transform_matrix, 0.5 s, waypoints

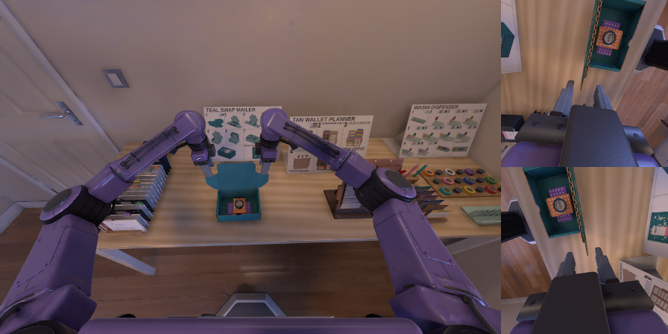R 579 -54 216, 0 8 -100, 100 5 0, 40. L 567 164 216, 1 -9 -100, -100 -5 0, 40. Base. Head 0 48. Camera 129 0 713, 67 0 -74, 0 -100 0
right matrix: -0.054 0.999 -0.003 0.579 0.995 0.054 0.084 -0.054 0.084 0.001 -0.996 0.216; gripper: 0.040
left matrix: 0.053 -0.999 0.006 0.567 -0.995 -0.053 -0.086 0.164 0.086 -0.002 -0.996 0.216; gripper: 0.040
base: 0.000 0.000 0.000
head: 0.000 0.836

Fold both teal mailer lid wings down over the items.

right matrix: -0.051 0.998 -0.043 0.582 0.995 0.054 0.084 -0.048 0.086 -0.039 -0.995 0.172
left matrix: 0.055 -0.998 -0.034 0.570 -0.995 -0.052 -0.087 0.161 0.085 0.039 -0.996 0.172
head: -0.001 0.835
